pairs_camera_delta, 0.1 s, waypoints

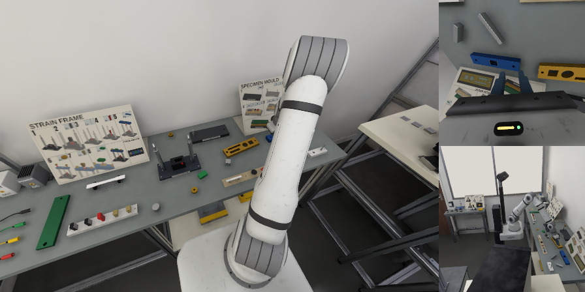R 299 -75 899, 15 33 93, -87 49 -3, 28. Base. Camera 734, 0 -67 -75

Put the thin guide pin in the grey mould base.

position x=+69 y=+7 z=-7 rotation rx=-7.2 ry=-2.9 rz=-21.6 | base forward=+0 left=+0 turn_left=+0.0
